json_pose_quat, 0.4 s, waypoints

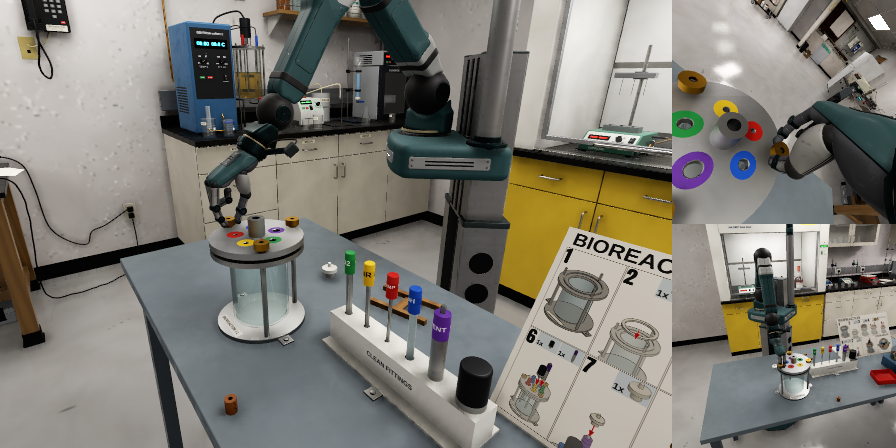R 481 368 203, 3 2 -100, 77 64 4, 7, tips 15 30 123, 24 60 125, 7 45 63. Base. Camera 205 1105 478, 7 -93 -35, -100 -8 1
{"arm": {"position": [0.481, 0.368, 0.203], "rotation": [0.007, 0.427, 0.904, 0.017], "gripper": 0.007, "thumb": [0.015, 0.030, 0.123], "index": [0.024, 0.060, 0.125], "middle": [0.007, 0.045, 0.063]}, "base": [0.000, 0.000, 0.000]}

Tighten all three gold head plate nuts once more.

{"arm": {"position": [0.484, 0.366, 0.203], "rotation": [-0.060, 0.524, 0.848, 0.061], "gripper": 0.000, "thumb": [0.020, 0.059, 0.112], "index": [0.021, 0.033, 0.111]}}
